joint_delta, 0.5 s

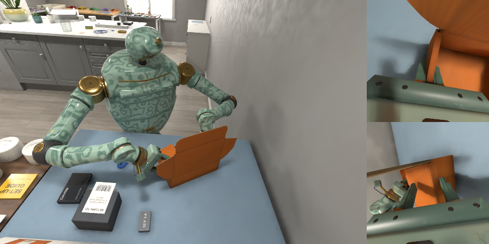R joints 73 45 -62 114 103 -64 83, 516 -57 94, 19 74 -65, -4 -65 -76, 55. L joints 68 44 -64 123 78 -112 100, 529 175 24, 48 -2 -88, -6 -100 -1, 9. Torso joints 208. Base. Camera 922 -243 690, -66 41 -63, 49 87 5

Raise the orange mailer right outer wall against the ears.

R660403362496454265753489 L486499499493471521485498 B500500500
